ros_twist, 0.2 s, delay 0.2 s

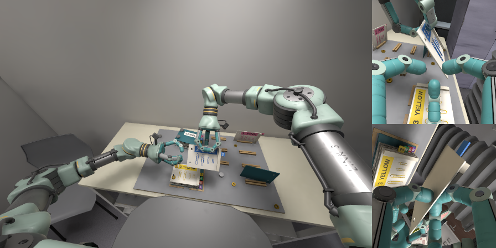R 429 -26 197, -69 0 -73, -73 0 69, 0, tips 0 -9 132, 6 5 132, -5 5 132. L 413 72 168, 0 -100 -2, -77 -1 64, 25, tips 0 21 132, 18 -10 133, -18 -10 133. Base. Camera 110 14 628, 74 11 -67, 15 -99 0

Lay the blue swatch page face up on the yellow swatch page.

right_twist: {linear: {x: 0.000, y: 0.000, z: 0.000}, angular: {x: 0.00, y: 0.00, z: 0.00}}
right_gripper: {position: 0.016}
right_thumb: {thumb_x: 0.000, thumb_y: 0.000, thumb_z: 0.000}
right_index: {index_x: 0.000, index_y: 0.000, index_z: 0.000}
right_middle: {middle_x: 0.000, middle_y: 0.000, middle_z: 0.000}
left_twist: {linear: {x: 0.002, y: -0.005, z: 0.003}, angular: {x: 0.00, y: 0.00, z: 0.00}}
left_gripper: {position: 0.025}
left_thumb: {thumb_x: 0.000, thumb_y: 0.000, thumb_z: 0.000}
left_index: {index_x: 0.000, index_y: 0.000, index_z: 0.000}
left_middle: {middle_x: 0.000, middle_y: 0.000, middle_z: 0.000}
cmd_vel: {linear: {x: 0.000, y: 0.000}, angular: {z: 0.00}}
